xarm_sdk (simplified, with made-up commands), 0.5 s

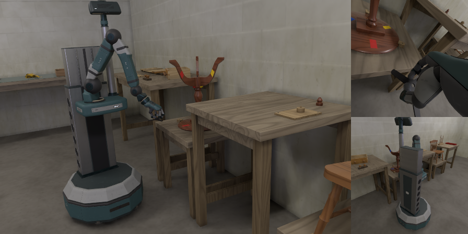R 316 321 667, -10 15 -98, 82 57 0, 6, tips 17 31 107, 18 59 109, 7 45 63. Base. Camera 1877 -561 1154, -81 53 -26, 56 83 -6
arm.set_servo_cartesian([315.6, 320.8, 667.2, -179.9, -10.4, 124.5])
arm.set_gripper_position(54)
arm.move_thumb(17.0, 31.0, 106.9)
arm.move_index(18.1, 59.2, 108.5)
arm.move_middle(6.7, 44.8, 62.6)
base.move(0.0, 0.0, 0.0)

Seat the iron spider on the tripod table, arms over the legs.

arm.set_servo_cartesian([315.5, 320.6, 670.2, -180.0, -10.4, 124.5])
arm.set_gripper_position(0)
arm.move_thumb(18.0, 34.0, 104.9)
arm.move_index(19.2, 52.8, 104.8)
arm.move_middle(6.7, 44.9, 62.5)
